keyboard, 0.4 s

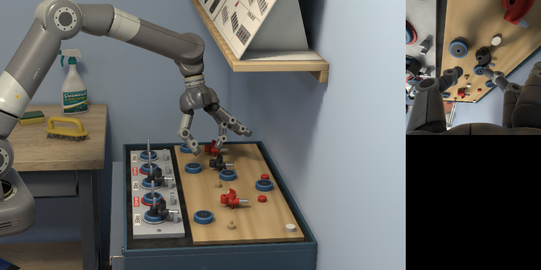R 27 704 1792, 21 95 -25, 90 -9 43, 46, tips 0 -36 176, 30 125 157, 0 34 178, -30 122 159. Base. Camera 799, 1 35 94, 100 -2 0

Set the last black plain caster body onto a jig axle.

> d22 f10 w17 q1 index 0 -1 0
